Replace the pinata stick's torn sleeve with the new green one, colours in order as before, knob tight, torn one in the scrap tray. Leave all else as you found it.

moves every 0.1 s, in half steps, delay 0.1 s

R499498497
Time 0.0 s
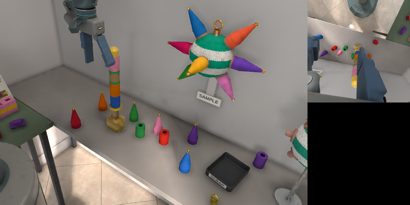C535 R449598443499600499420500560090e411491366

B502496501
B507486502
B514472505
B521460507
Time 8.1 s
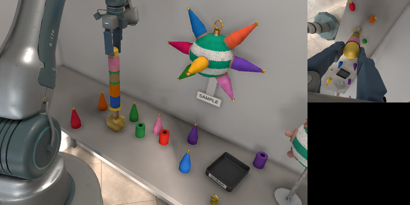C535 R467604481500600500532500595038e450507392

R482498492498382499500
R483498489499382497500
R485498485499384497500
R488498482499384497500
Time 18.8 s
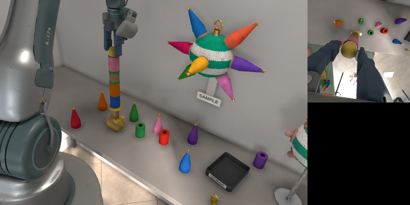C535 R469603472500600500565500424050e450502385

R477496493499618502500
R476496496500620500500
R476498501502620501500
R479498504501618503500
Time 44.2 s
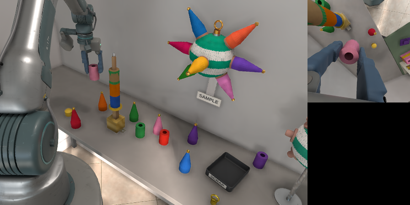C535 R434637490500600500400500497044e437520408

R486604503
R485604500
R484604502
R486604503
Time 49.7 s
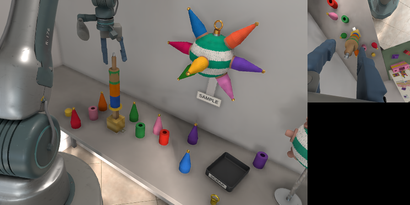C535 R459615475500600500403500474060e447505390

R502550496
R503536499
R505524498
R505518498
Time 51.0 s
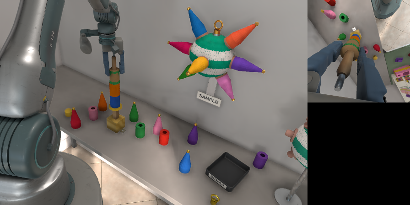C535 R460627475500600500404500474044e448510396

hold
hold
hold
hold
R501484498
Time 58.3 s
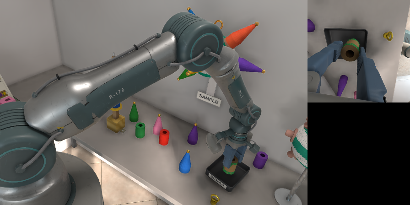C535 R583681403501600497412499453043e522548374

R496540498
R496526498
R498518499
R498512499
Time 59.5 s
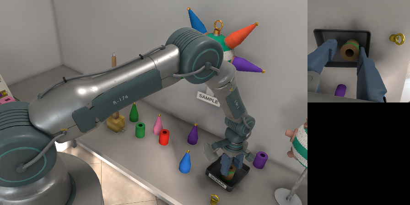C535 R583692403502600496412500453059e525556376

hold
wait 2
R493484497504500502500
R488466497509500504500
R486442496
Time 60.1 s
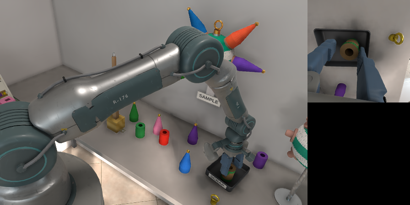C535 R582691403501600498412500453059e525555375

R486426496
R468424493
R446432488499498502500
R419442481499490502500
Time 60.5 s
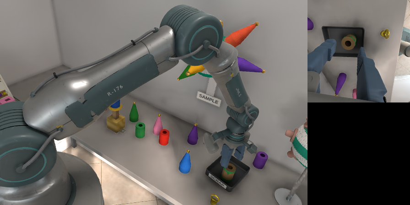C535 R578677401501600500412501453059e521543372

R403450479499482502500
R391460476499478502500
R388470477499476502500
R386478482499474502500
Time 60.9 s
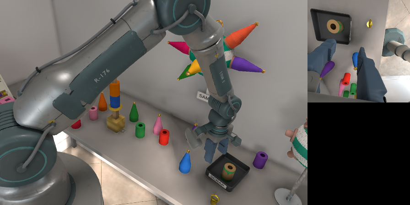C535 R558668397500600500419500442059e510526370

R384482488499474502500
R383488499500474500500
R384492508500474500500
R387498526499472502500
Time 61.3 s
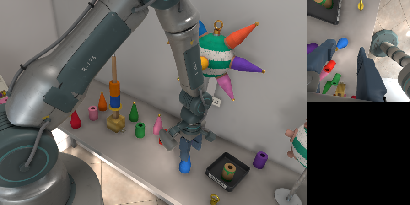C535 R535665395501600500431501428059e499515370

R392502541499472502500
R403508561499474502500
R414512576499474502500
R427514591501474503500
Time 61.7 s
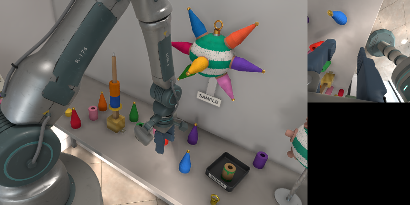C535 R514666405501600500446500416059e489512378

R441516599501474503500
R452516604502474501500
R459518608502474501500
R464518611502474501500
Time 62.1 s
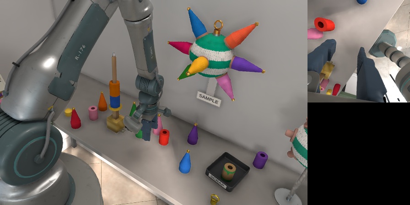C535 R502669425501600500463500407059e481516391

R470520611502474501500
R475522605502478501500
R480524598502482501500
R486526579502488501500
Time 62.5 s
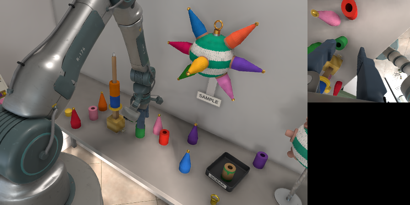C535 R496674447500600499479499402059e475525403

R492526555
R497522527
R501516509
hold
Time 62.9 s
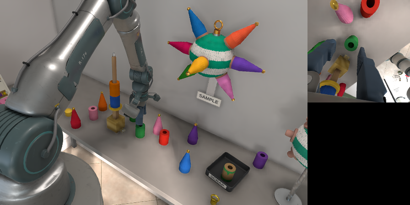C535 R495680457500600499483499401059e474533410

R500500500
hold
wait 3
R502498496
hold
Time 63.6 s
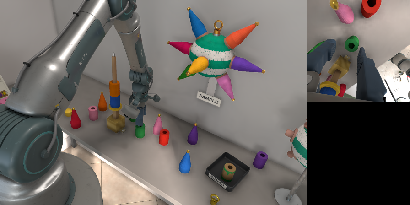C535 R495680458500600500483500401059e474534411

R502498496
R502498496
hold
hold
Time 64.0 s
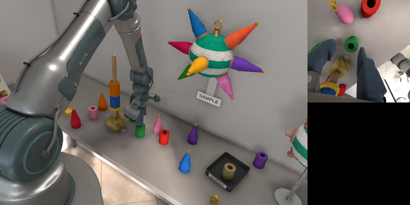C535 R495680458500600500483500401059e474534411

R497510497
R498524495
R498538495
R499542497
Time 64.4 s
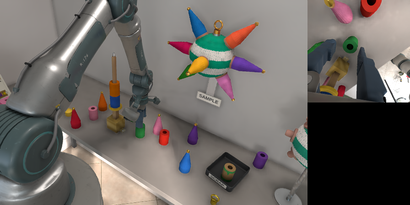C535 R495684457500600500483500401059e475536412

R498538499
R499528502
R501518503
R500514504
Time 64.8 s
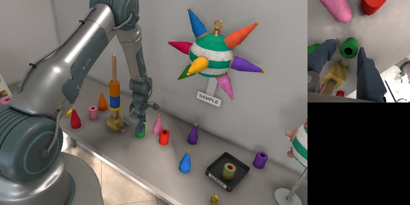C535 R495692457500600500483500401059e476542415

hold
hold
R501496498
R501498498500500500482
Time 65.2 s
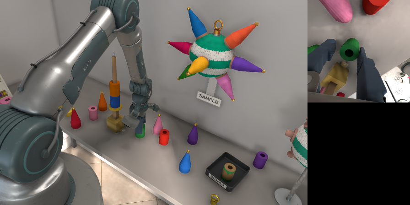C535 R495693458500600500483500401059e476544416

R501498498
hold
hold
hold
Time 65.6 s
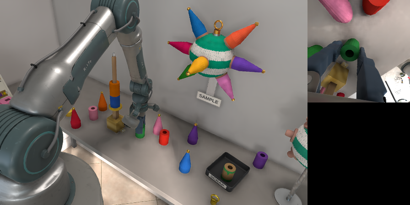C535 R495693458500600500483500401044e476545416

hold
R499482497500500500496
R499464497
R499442497
R499430497500502500500
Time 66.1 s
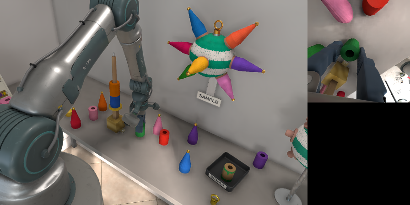C535 R495690458500600500483500401044e476542415

R497410497500510500500
R493398495500516500500
R491390496500518500500
R489390495499520502500
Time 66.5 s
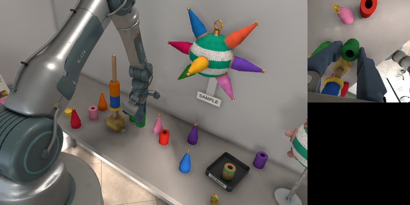C535 R494673458500600500477501403044e472529408

R486388496499520502500
R484388497500522500500
R482390497500522500500
R482390497499522502500
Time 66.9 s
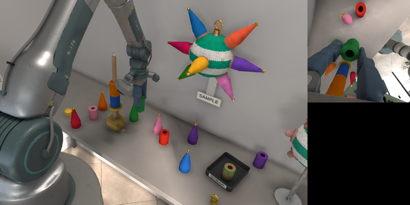C535 R491650458500600501463501407044e466515397

R481390499499520502500
R480390500500520500500
R477392503498520499500
R474392504498522499500
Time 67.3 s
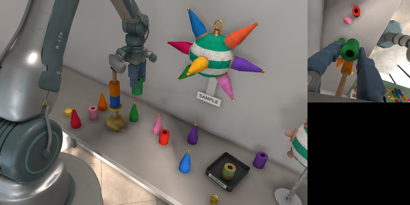C535 R488628458500600501449501414044e460505386

R472392510499522502500
R470394514499520502500
R465398520500520500500
R457404525500520500500
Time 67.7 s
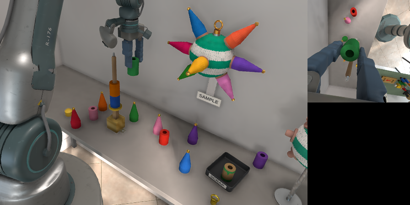C535 R482606460500600500437500423044e455499379

R445414533502520501500
R436428538501520503500
R436452538
R440476533500504500500
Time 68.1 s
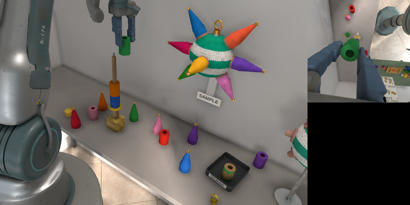C535 R471588468500600500426500433044e450497378

R456496523
R474506511
R491506501
R497502497
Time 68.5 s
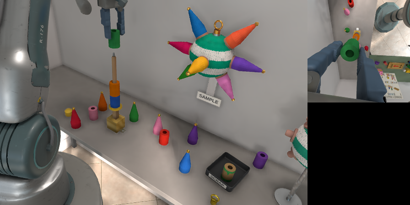C535 R462586473501600500425500434044e447499381

R499498497
hold
R502500496
R502512496
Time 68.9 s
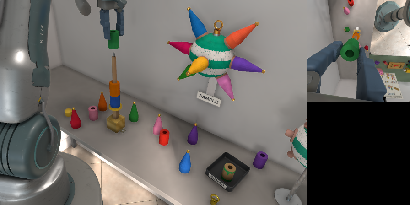C535 R461587473500600500425500434044e447499381

R502526496
R502532496
R502532496
R502530496
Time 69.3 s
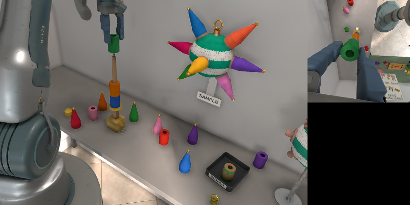C535 R461592473500600500425500434044e447500382

R502530496
R502534496
R500540496
R500552496
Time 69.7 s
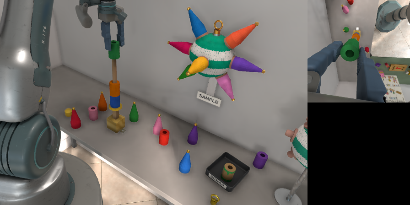C535 R461599473500600500425500434044e447501384

R501562498
R501568498
R501568498
R499564497
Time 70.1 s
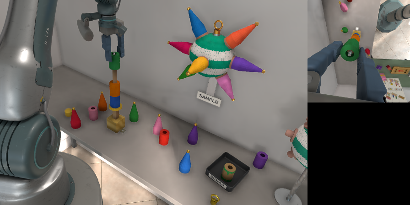C535 R461612473500600500425500434044e448504389

R499560497
R502544496
R502530496
R502518496
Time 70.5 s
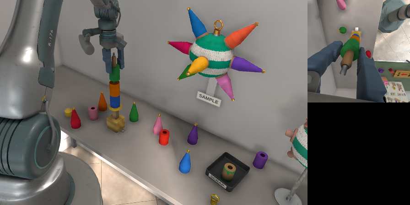C535 R461624473500600500425500434044e449508394

R500516496
hold
R501500498
hold
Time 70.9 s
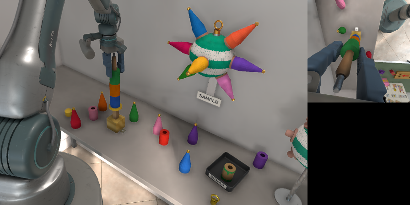C535 R461628473500600500425500434044e449509395

hold
hold
R500500496500500500516
hold
hold
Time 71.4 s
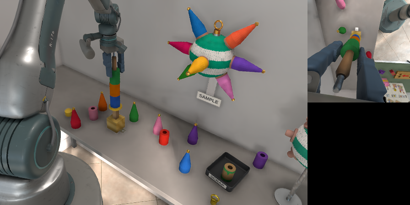C535 R461628473500600500425500434044e449509395

hold
R501496498
hold
hold
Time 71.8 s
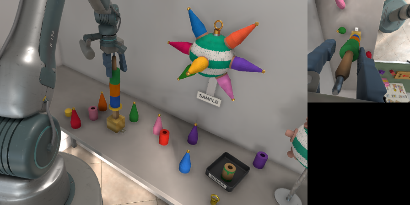C535 R461628473500600500425500434060e449509395

hold
R497482492
R495464491
R495440491
R498424495
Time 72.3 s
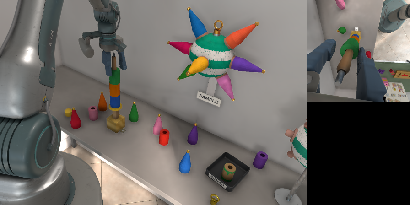C535 R461625473500600500425500434060e448507393

R500410496
R502408496
R502420496
R501436498
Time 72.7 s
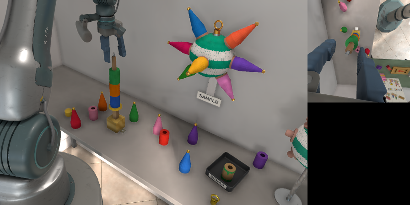C535 R460608472500600500425500434060e447502386

R492458508
R481476520500502500500
R464498535500508500500
R452514547500514500500
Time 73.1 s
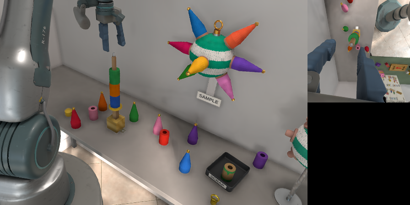C535 R459599475500600500424500435060e446501385

R441538553501522503500
R436560549501528503500
R439578537502530501500
R444588524502532501500
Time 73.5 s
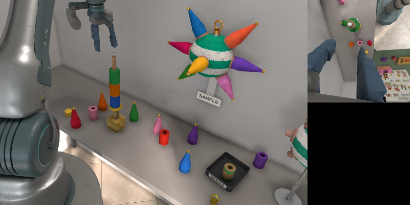C535 R447606485500600499416500446060e442509396

R453596515502532501500
R459600509502532501500
R465604507502530501500
R467604506502530501500
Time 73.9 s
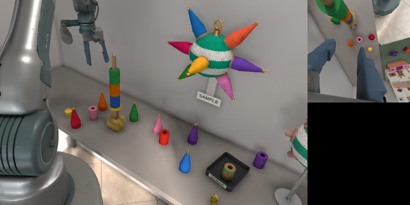C535 R437626490500600499406500467060e438517405

R470604505502530501500
R472606504502530501500
R479606504502524501500
R482606506502518501500
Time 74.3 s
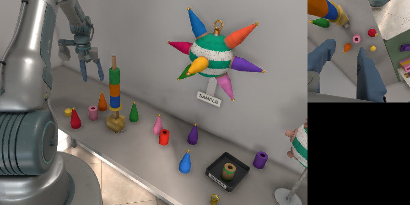C535 R430649491500600499401500489060e434528414

R485602505502510501500
R488596502
R494576500
R499554497
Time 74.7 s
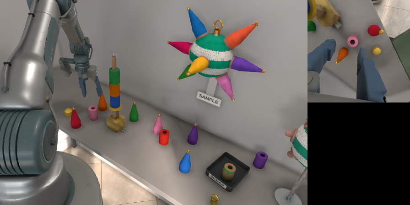C535 R427671493500600499400500497060e432541422

R501534498
R501520498
R501508498
hold
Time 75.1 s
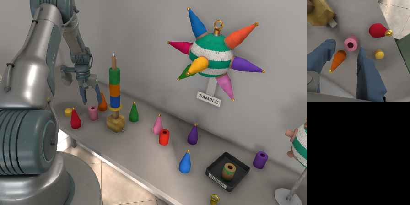C535 R427680493500600499400500497060e432548425

hold
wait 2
R501512498
R501528498
R502546496
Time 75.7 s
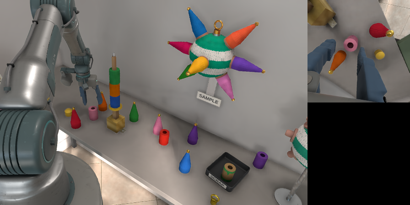C535 R427681493500600500400500497060e432549425

R503550497
R503546497
R504534500502500501500
R505524498
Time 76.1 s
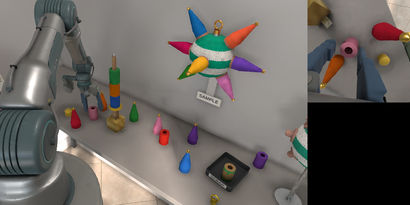C535 R427692493500600499400500497060e432556428

R506516496
hold
R501500498
hold
